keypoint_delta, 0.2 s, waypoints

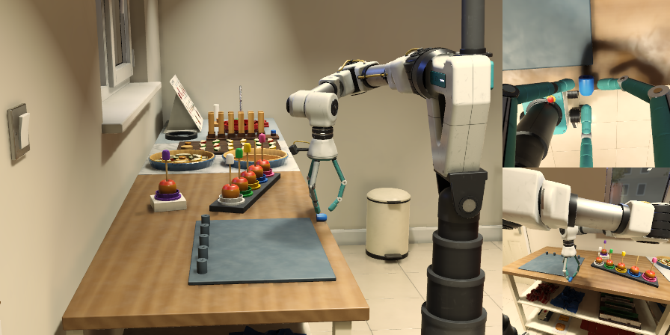R 195 537 1854, 0 100 0, 52 0 85, 36, tips 0 -25 199, 21 12 199, -21 12 199. Base. Camera 1379, 0 22 98, 100 1 0

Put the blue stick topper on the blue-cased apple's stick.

R501523500497500496501500504t500499501i502501500m498501500 B500500500
